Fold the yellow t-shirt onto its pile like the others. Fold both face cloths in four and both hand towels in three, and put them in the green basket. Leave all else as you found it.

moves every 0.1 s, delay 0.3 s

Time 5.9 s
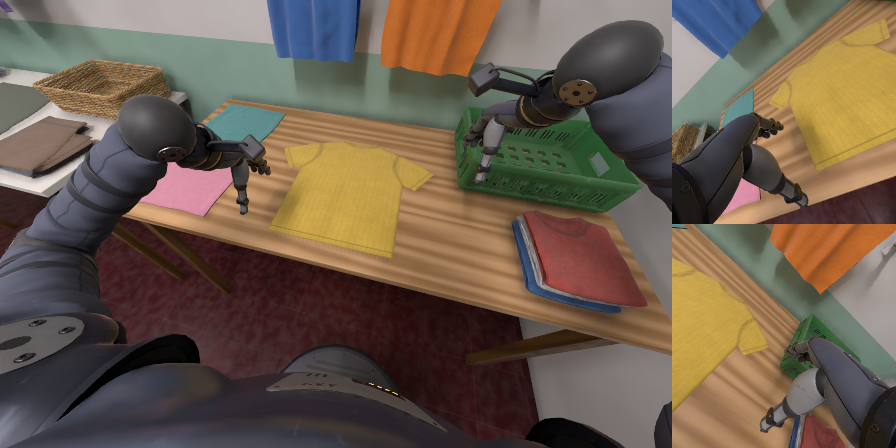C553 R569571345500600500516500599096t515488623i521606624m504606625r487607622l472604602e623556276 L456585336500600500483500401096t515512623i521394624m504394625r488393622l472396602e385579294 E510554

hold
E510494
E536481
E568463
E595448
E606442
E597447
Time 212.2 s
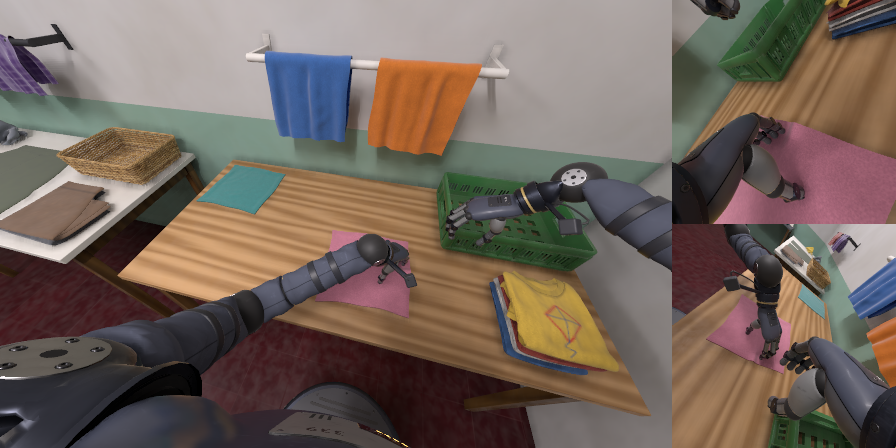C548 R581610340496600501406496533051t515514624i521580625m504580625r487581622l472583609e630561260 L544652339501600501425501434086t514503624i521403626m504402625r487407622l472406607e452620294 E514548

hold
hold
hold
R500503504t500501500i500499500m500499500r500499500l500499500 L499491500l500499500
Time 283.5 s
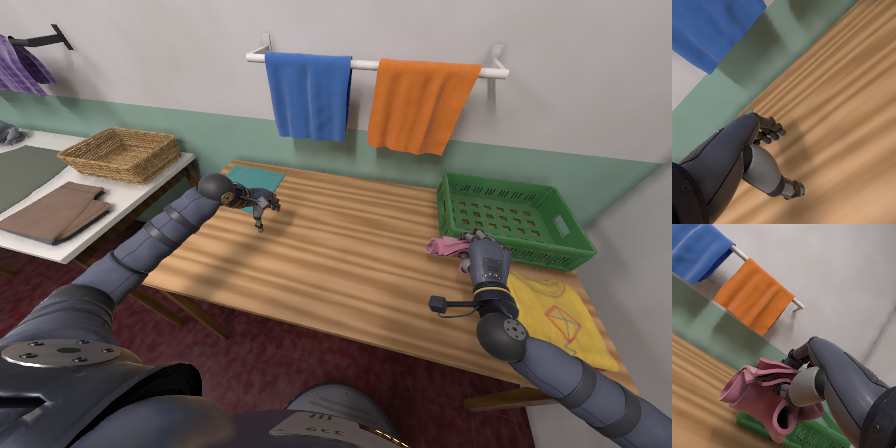C548 R579606336516563576513422562008t516536624i521559625m504559625r487554622l473555609e627594229 L441627375501600502472503404078t515500625i521407626m504407625r487406622l472405607e389596287 E514548

R524489534497500501500 L476506530501487500500
R524494535497500501500e500492520 L479506528501489501500
R524497535i500493498e498494521 L481507526501491501500
R525499536499500500500e496497521 L484508523501493501500
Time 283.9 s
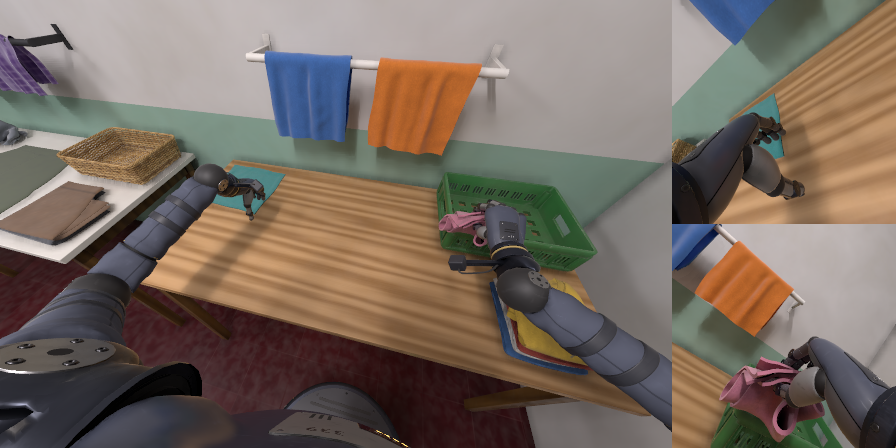C548 R589599351516567573514426565008t516536624i521559625m504559625r487554622l473555609e628590237 L428630390501600503492503400078t515500625i521407626m504407625r487406622l472405607e394596293 E514548

R526500537e495497523 L486508522500494500500
R526500538499500500500 L487508521500495500500
R525501539 L488509520501495501500
R523501538499500500500 L489509518501495501500
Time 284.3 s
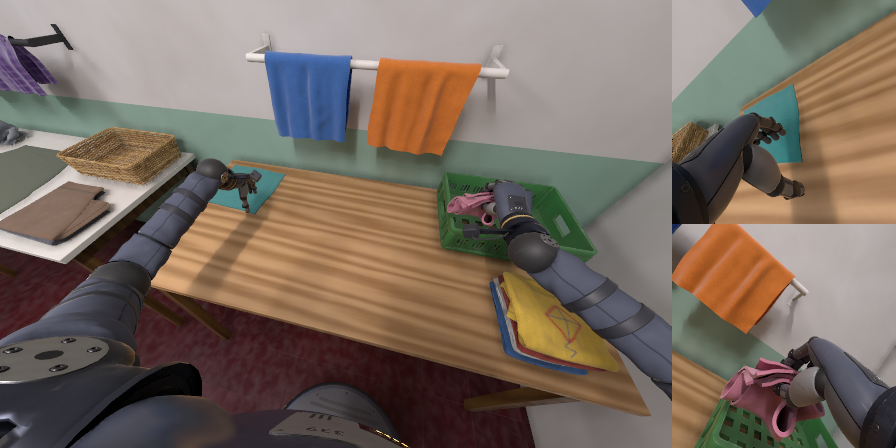C548 R600598368516569571514428567008t516536624i521559625m504559625r487554622l473555609e627587247 L420633401500600504505504400078t515500625i521407626m504407625r487406622l472405607e400596299 E514548

R521501537499501500500 L490509516501495500500
R518505536499501500500 L491510514500495500500
R515513535498500500500 L492511512500496500500
R514522534498500500500 L493512511501497500500
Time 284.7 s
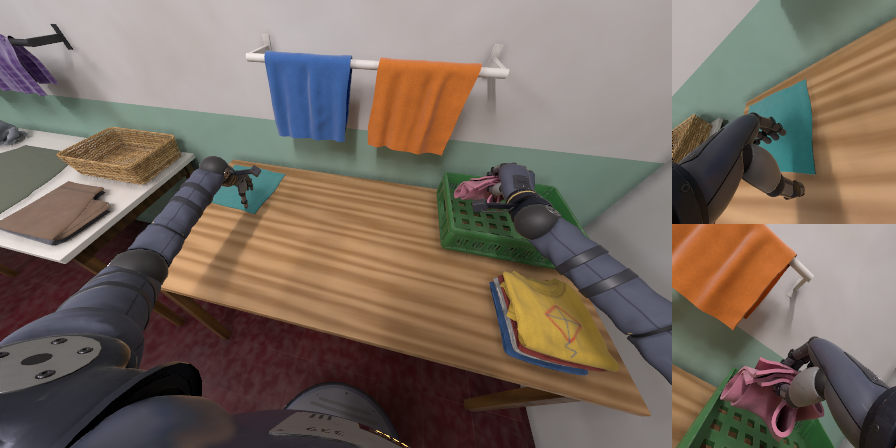C548 R611598385515570570515429569008t516536624i521559625m504559625r487554622l473555609e622586259 L414637409500600503513503401078t515500625i521407626m504407625r487406622l472405607e406595305 E514548

R513530534498500500500 L494513510501498501500
R509529527 L495511507500498501500
R505522518499500500500 L498507505500498500500
R502514508 L499503502
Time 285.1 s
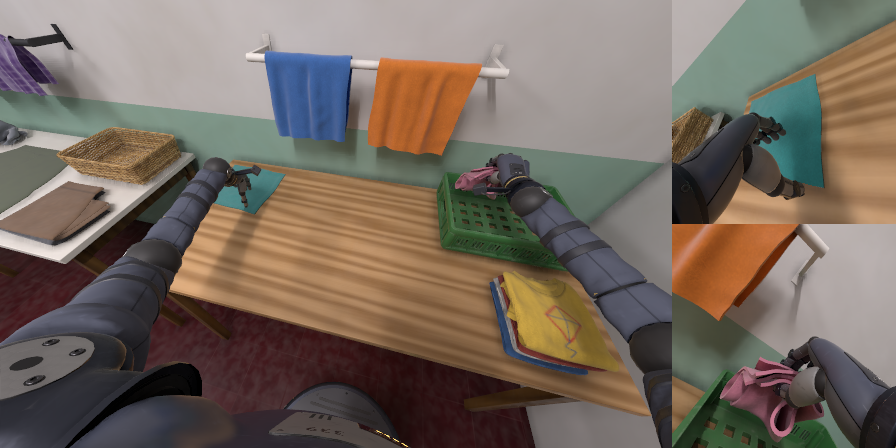C548 R618605401515572568515431570008t516536624i521559625m504559625r487554622l473555609e612585274 L411642415500600504518504402078t515500625i521407626m504407625r487406622l472405607e411593310 E514548

R501505502 L500500500
hold
hold
hold
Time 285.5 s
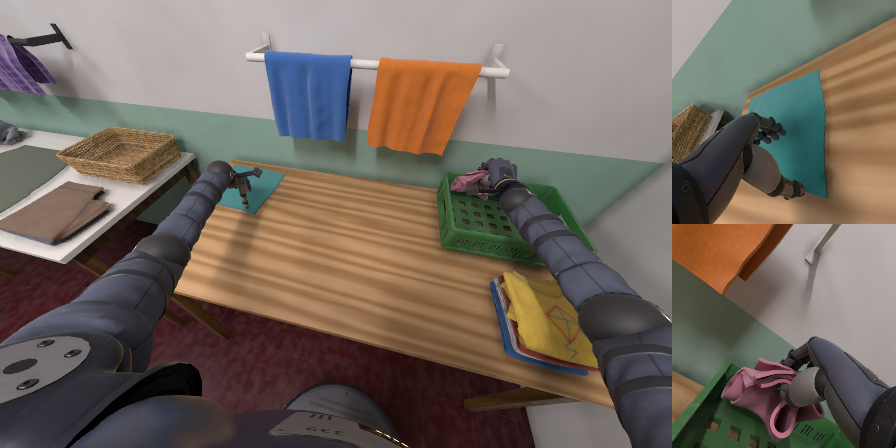C548 R620613408514573567516432571008t516536624i521559625m504559625r487554622l473555609e606586279 L410645417499600504520504402078t515500625i521407626m504407625r487406622l472405607e413592311 E514548

hold
hold
hold
hold
